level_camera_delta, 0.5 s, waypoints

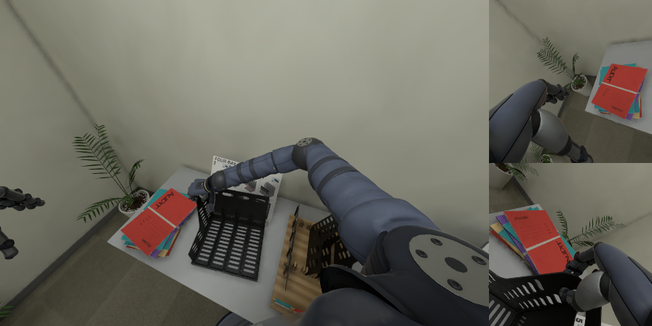R -207 632 434, -10 97 22, -98 -13 12, 16, tips 15 31 124, 23 62 125, 6 62 125, -10 41 63, -22 40 57. L -461 327 160, 0 100 0, 44 0 -90, 96, tips 15 12 123, 21 -106 124, 4 -106 125, -12 -107 122, -28 -104 102. Base. Head -26 43. Camera 1654, 0 68 73, 100 0 0

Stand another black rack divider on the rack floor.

R500475500500500500501t500500500i500500500m500500500r500500502l500500502 L500500500 B500500500
